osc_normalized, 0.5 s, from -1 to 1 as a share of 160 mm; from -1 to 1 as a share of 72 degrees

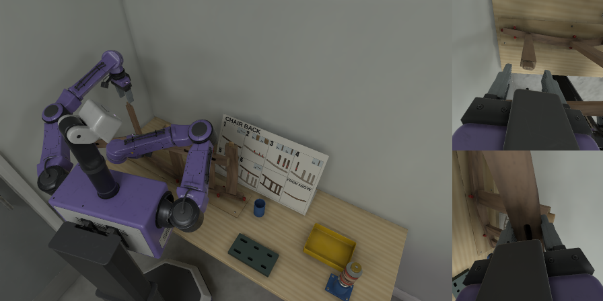R 411 82 415, 81 -9 -58, 59 14 80, 48. L 625 296 457, 0 0 -100, -39 -92 0, 58. Base. Camera -341 -524 1381, 62 20 -76, 28 -96 -3

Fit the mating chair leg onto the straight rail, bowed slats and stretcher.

[0.203, 0.084, 0.301, -0.103, -0.255, 0.160, 0.19, 0.000, 0.000, 0.000, 0.000, 0.000, 0.000, -0.24, 0.000, 0.000, 0.000]
